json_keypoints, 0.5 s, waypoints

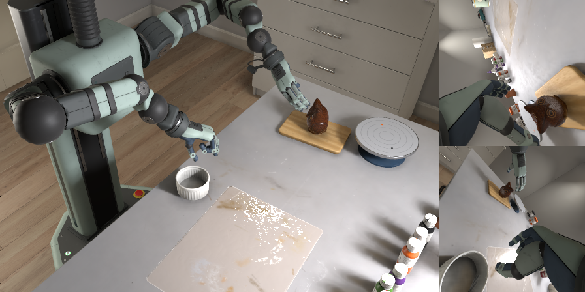R 425 15 883, 18 2 -98, 63 77 13, 25, tips 12 13 104, 13 65 105, 6 37 62, -9 33 56. L 500 363 900, 59 46 -67, -59 80 3, 81, tips 13 15 101, 18 -93 102, 3 -95 103, -11 -95 100. Camera 966 -651 1679, -45 60 -67, 80 60 1
{"right": {"points": [403.7, 12.6, 1001.0, 411.1, -2.5, 880.0, 439.5, 32.4, 885.9], "thumb": [12.4, 13.0, 104.2], "index": [12.6, 65.2, 105.4], "middle": [5.6, 36.6, 62.2], "ring": [-8.6, 33.4, 55.6]}, "left": {"points": [430.0, 308.1, 979.9, 470.5, 403.6, 901.4, 530.1, 322.7, 898.1], "thumb": [12.9, 15.5, 100.6], "index": [17.9, -93.5, 101.6], "middle": [3.1, -94.6, 103.1], "ring": [-10.7, -95.0, 99.5]}}

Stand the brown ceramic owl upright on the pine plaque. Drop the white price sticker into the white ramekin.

{"right": {"points": [403.7, 12.9, 1000.8, 411.2, -2.1, 879.9, 439.4, 32.5, 885.7], "thumb": [12.5, 12.9, 104.2], "index": [12.8, 65.5, 105.4], "middle": [5.6, 36.6, 62.3], "ring": [-8.7, 33.8, 55.2]}, "left": {"points": [422.3, 301.3, 998.6, 462.4, 396.9, 920.0, 522.1, 316.0, 916.4], "thumb": [13.0, 15.6, 100.6], "index": [17.8, -93.2, 102.3], "middle": [3.2, -94.3, 103.2], "ring": [-10.6, -94.7, 100.0]}}
